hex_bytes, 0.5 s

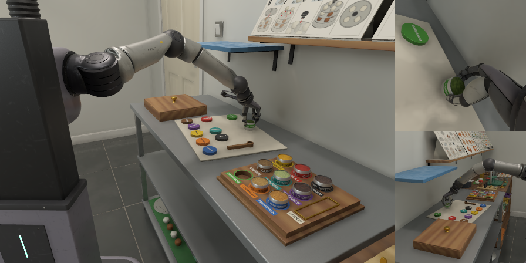R 229 376 1023, 0 100 0, 81 0 59, 40, tips 13 13 104, 20 66 105, 5 67 105, -8 34 54. Base. Camera 416, 0 38 92, 100 0 0

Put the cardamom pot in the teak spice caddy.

79178971780580183AB1E8008217FD7FA7DA7FD7FF7D27FC8008017DC800800800
